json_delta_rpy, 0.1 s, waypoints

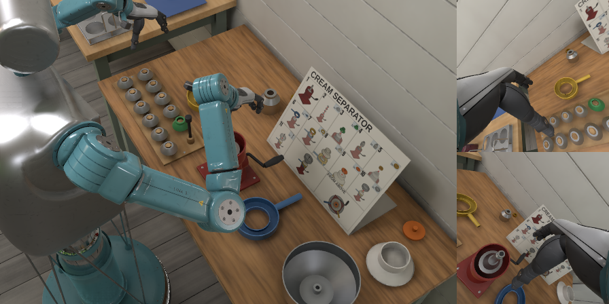R 481 -207 290, 0 0 -100, 100 0 0, 96, tips 15 -12 123, 21 106 124, 4 106 125. L 483 196 317, 0 0 -100, -100 0 0, 96, tips 15 12 123, 21 -106 124, 4 -106 125. Base. Camera -140 -868 1333, 40 46 -80, 74 -67 -1

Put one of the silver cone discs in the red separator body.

{"right": {"position": {"x": -0.7, "y": -0.8, "z": -0.1}}, "left": {"position": {"x": -0.9, "y": -0.5, "z": 1.3}, "rotation": {"roll": 0.0, "pitch": -0.1, "yaw": 0.0}}, "base": {"forward": 65.8, "left": -67.9, "turn_left": -8.4}}
